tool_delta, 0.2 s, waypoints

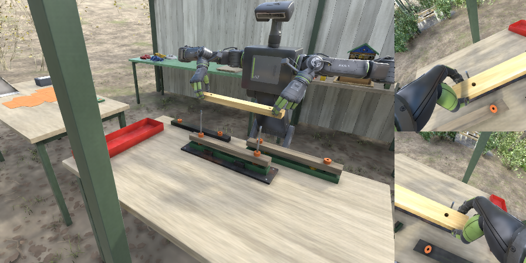R 37 345 1092, 25 95 -17, -59 1 -81, 38, tips 15 19 124, 24 72 125, 9 72 125, -10 43 56, -22 42 51. L 341 345 871, -25 95 18, 59 0 81, 38, tips 15 -18 125, 24 -71 125, 10 -71 125, -10 -43 56, -22 -42 51. Base. Camera 1399, 0 45 89, 100 0 0

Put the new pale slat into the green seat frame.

R502502501500500501485t511556470i497470489m496470486r500500500l500500500 L501499500500500500485t512443469i496531488m495530485r500500500l500500500 B500500500
